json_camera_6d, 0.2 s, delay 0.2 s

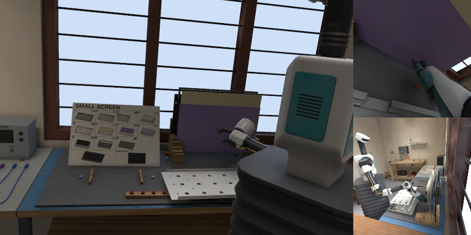R 272 185 1512, -8 92 39, 6 -38 92, 29, tips 55 104 74, 26 143 96, 5 153 102, -17 145 98, -39 122 85. Base. Camera 1433, 8 -96 -25
{"arm": {"position": [0.272, 0.185, 1.512], "rotation": [-0.995, -0.099, 0.023, 0.060, -0.383, 0.922], "gripper": 0.029, "thumb": [0.055, 0.104, 0.074], "index": [0.026, 0.143, 0.096], "middle": [0.005, 0.153, 0.102], "ring": [-0.017, 0.145, 0.098], "little": [-0.039, 0.122, 0.085]}, "base": [0.000, 0.000, 0.000]}

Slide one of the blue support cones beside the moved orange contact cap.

{"arm": {"position": [0.269, 0.215, 1.520], "rotation": [-0.995, -0.100, 0.024, 0.061, -0.383, 0.922], "gripper": 0.029, "thumb": [0.055, 0.104, 0.074], "index": [0.027, 0.143, 0.096], "middle": [0.005, 0.153, 0.102], "ring": [-0.018, 0.145, 0.097], "little": [-0.039, 0.122, 0.085]}, "base": [0.000, 0.000, 0.000]}
